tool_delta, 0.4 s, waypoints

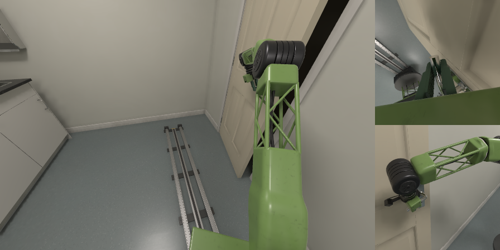R 509 361 883, 44 86 -26, 90 -41 15, 15. Base. Camera 1336, 0 61 79, 100 0 0

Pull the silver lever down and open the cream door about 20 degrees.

R507458463503517514485 B500500500
